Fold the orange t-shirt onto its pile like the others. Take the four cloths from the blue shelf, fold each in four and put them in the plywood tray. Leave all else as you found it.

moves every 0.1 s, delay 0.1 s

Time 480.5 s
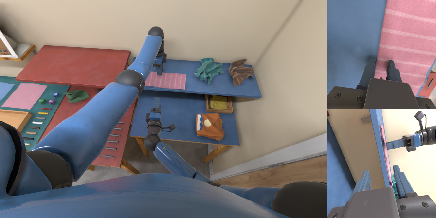C559 R491657354509510599501401510051e546653243 L493655406506600497487498401028e468595331

L500500497
L500499497500500500486
L499499497
L499500497500500500496
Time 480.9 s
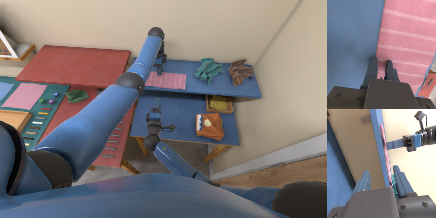C559 R491657354509510599501401510051e546653243 L493655405506600497487498401013e468597330

L499501498
L500501498
L500500497
L500500497500500500491
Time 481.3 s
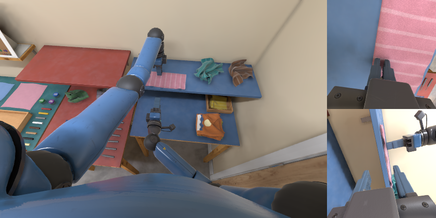C559 R491657354509510599501401510051e546653243 L493656404506600497487498401009e468600329

L500501497
L500501498
hold
L500502499
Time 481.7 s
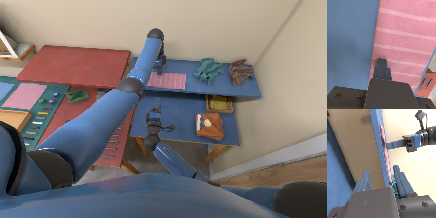C559 R491657354509510599501401510051e546653243 L492656403506600497487498401000e468601328

hold
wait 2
L500495500500500500510
L501491499499500500516
L507491497499500498500
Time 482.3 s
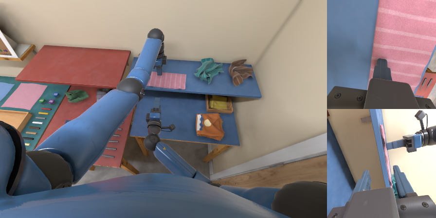C559 R491657354509510599501401510051e546653243 L493655403505600497487498401000e468601328

L514493493500500495526
L524494488500500494500
L533495485500500494527
L538496483500500494500
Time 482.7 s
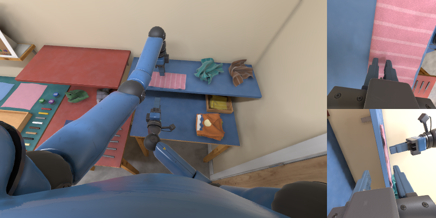C559 R491657354509510599501401510051e546653243 L501652399512599496487498401030e471605325

L538498483500500494510
L533498485500500494500
L525499487500500494500
L517501490499500494500
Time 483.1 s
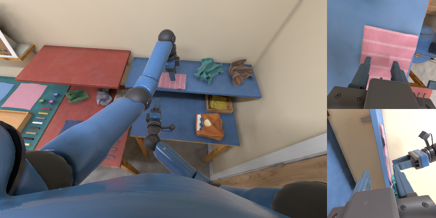C559 R491657354509510599501401510051e546653243 L516651392521598497486500401046e474610321

L511502493499500495503
L507503495499500496500
L506505496499500496500
L505507497500500496500
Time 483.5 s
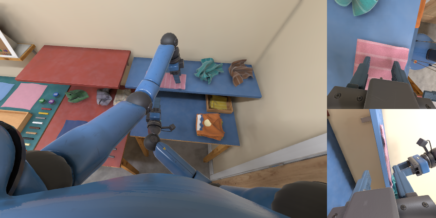C559 R491657354509510599501401510051e546653243 L521652390527596496487499401049e475611320

L503508497500500497500
L501505498500500498500
hold
hold
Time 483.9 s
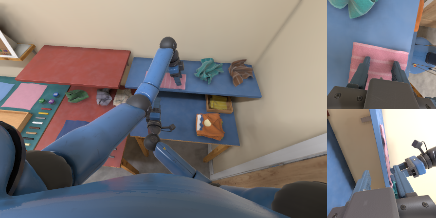C559 R491657354509510599501401510051e546653243 L522655388532595495487500401049e474614318

hold
L500500500
L500501500
hold
hold
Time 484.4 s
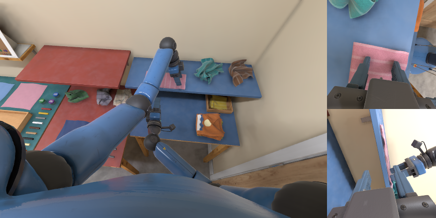C559 R491657354509510599501401510051e546653243 L522655389532595495487500401049e474614318

L500501500
hold
L500501499
L500502501500497500500
L501502504500493500500
L501502507500490500500
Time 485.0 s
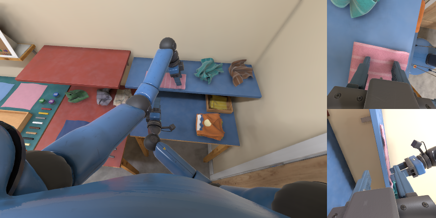C559 R491657354509510599501401510051e546653243 L522655389532595497491500400049e474614318

L502502511500489500500
L502502516500489500500
L502502519500490500500
L502502519500490500500
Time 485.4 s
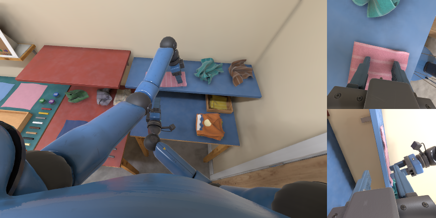C559 R491657354509510599501401510051e546653243 L523655396532595502507500400049e475610321

L502502518500489500500
L501503518500488500500
L499502518500486500500
L497502519500485500500
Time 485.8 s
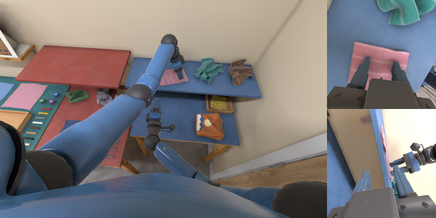C559 R491657354509510599501401510051e546653243 L523655403531595508525499403049e476603325

L495502520501484500500
L493502519501484500500
L491502518500485500500
L490501517500485500500
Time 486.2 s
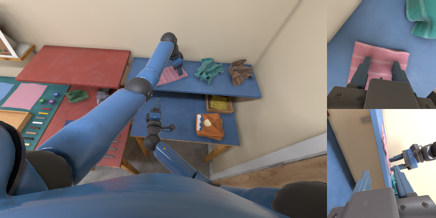C559 R491657354509510599501401510051e546653243 L521655410529595514545500411049e476599327

L490501516500484500500
L489502515500483500500
L487502514500483500500
L485502512500483500500
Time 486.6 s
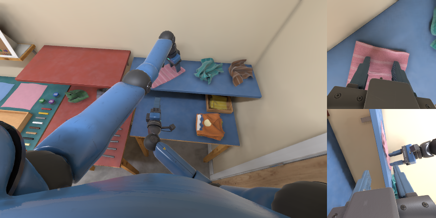C559 R491657354509510599501401510051e546653243 L516655418524595522568500426049e475592330

L484502511500483500500
L484502509500484500500
L484503506500484500500
R500500500 L483503504500484500500
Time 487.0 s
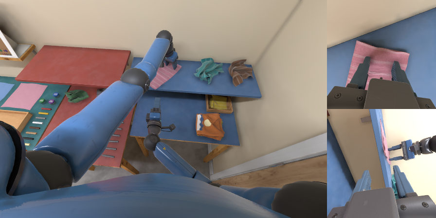C559 R491657354509510599501401510051e546653243 L509655421518594527584499445049e473594330

L483503503500485500500
L484503503500485501500
L485503503500485501500
L487503502500486500500
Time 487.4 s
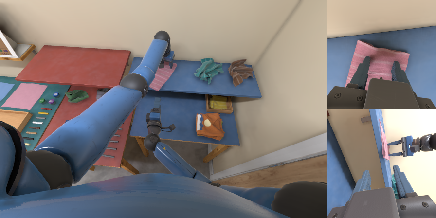C559 R491657354509510599501401510051e546653243 L504655423512594531593500463049e472597329

L488502500499488500500
L489503499499490500500
L490502498500491500500
L491502496500491500500
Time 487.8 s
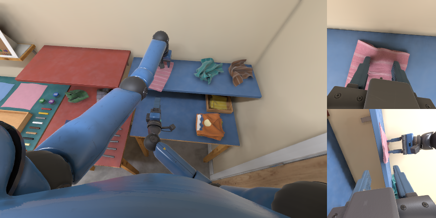C559 R491657354509510599501401510051e546653243 L499655423507594532598499482049e470601328

L492502495500491500500
L494503496500493501500
hold
L499503499499499500500
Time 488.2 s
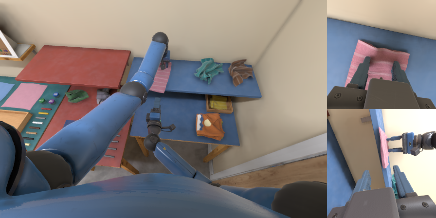C559 R491657354509510599501401510051e546653243 L496655422503594533600500491049e470604326

hold
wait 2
L499502499
L499502497
L499503496
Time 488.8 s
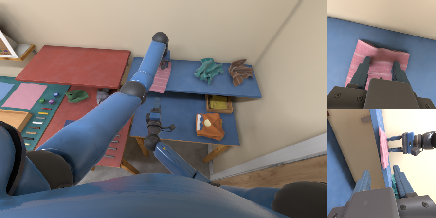C559 R491657354509510599501401510051e546653243 L496655421503594533600500492049e470605326

L499503495
L499503495
L500503495
L500503496
